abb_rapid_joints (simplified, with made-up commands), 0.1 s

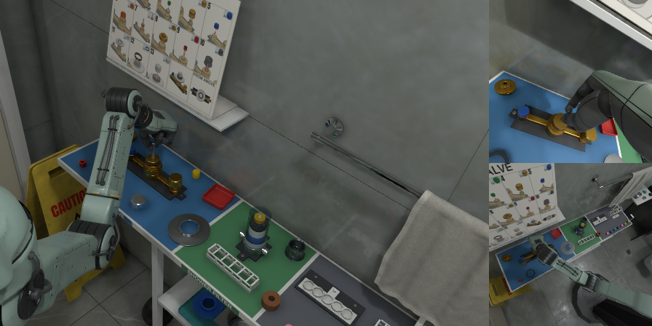R joints -37 42 89 -17 -96 37, 670 405 127, 1 17 -99, 100 -7 0, 0, tips 20 44 149, 22 67 150, 8 54 76, -14 51 67. Torso joints 493. Camera 7 -450 988, 61 47 -64, 68 -72 12
MoveAbsJ [-37.5,42.3,89.1,-17.3,-96.4,37.2], v10, fine, tool0;
g_MoveTo 0.0;
Set_thumb [19.7,44.3,148.6];
Set_index [22.4,67.2,150.2];
Set_middle [8.3,54.1,75.7];
Set_ring [-13.6,51.3,67.0];
Set_torso [492.8];

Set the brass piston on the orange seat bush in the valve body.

MoveAbsJ [-37.6,42.1,88.8,-17.7,-96.1,37.8], v20, fine, tool0;
Set_thumb [22.3,59.3,143.6];
Set_index [24.7,51.2,144.3];
Set_middle [8.2,53.2,76.2];
Set_ring [-13.6,50.5,67.5];
